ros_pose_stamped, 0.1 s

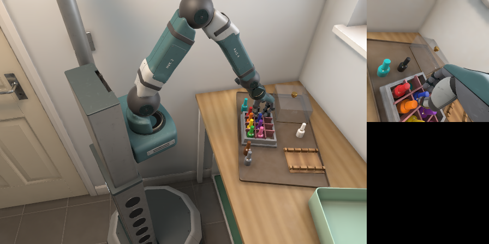R 540 -119 94, -9 -1 -100, 97 -22 -9, 23, tips 15 28 124, 21 65 126, 4 66 125. Base. Camera -179 -677 908, 36 61 -71, 85 -52 -2
pose: {position: {x: 0.5404, y: -0.1191, z: 0.0936}, orientation: {x: -0.780, y: -0.624, z: 0.039, w: 0.025}}
gripper: {position: 0.0225}
thumb: {thumb_x: 0.0150, thumb_y: 0.0281, thumb_z: 0.1242}
index: {index_x: 0.0214, index_y: 0.0654, index_z: 0.1257}
middle: {middle_x: 0.0045, middle_y: 0.0658, middle_z: 0.1253}
base: {forward: 0.0000, left: 0.0000, turn_left: 0.000}

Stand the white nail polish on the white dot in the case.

pose: {position: {x: 0.5425, y: -0.1211, z: 0.1035}, orientation: {x: -0.783, y: -0.621, z: 0.040, w: 0.029}}
gripper: {position: 0.0305}
thumb: {thumb_x: 0.0150, thumb_y: 0.0221, thumb_z: 0.1242}
index: {index_x: 0.0214, index_y: 0.0714, index_z: 0.1257}
middle: {middle_x: 0.0045, middle_y: 0.0718, middle_z: 0.1253}
